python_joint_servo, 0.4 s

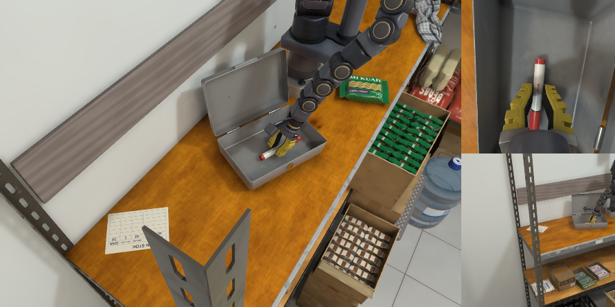R joints -29 17 -29 35 -42 -7 -42, 301 88 28, 28 -24 -93, -40 -91 11, 10. Camera 881 339 805, -50 -35 -79, -57 82 -1
arm.servo_j([-0.503, 0.297, -0.501, 0.609, -0.727, -0.116, -0.741])
arm.gripper.move(0.010)

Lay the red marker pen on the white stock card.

arm.servo_j([-0.384, 0.244, -0.293, 0.572, -0.985, 0.015, -0.845])
arm.gripper.move(0.005)
